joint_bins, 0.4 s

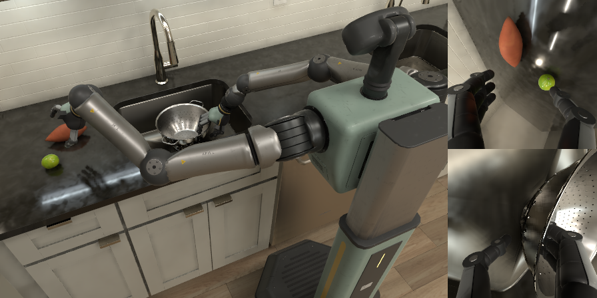R joints 82 -19 -114 45 -38 5 99, 619 273 780, 25 46 -85, 40 75 53, 36, tips 0 -28 145, 23 26 146, 0 26 146, -23 26 147. L joints 43 72 -4 66 -73 -46 57, 563 800 1037, 47 49 -73, -85 3 -53, 95, tips 0 57 145, 23 -55 147, 0 -55 147, -23 -56 147. Torso joints 679. Camera -511 662 1855, 66 -27 -70, -40 -92 -2

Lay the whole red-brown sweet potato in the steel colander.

128 128 128 128 128 128 128 72 128 128 128 128 128 128 128 128 128 128 128 128 175 105 104 96 139 106 89 193 128 128 128 128 128 128 128 128 128 128 128 128 128
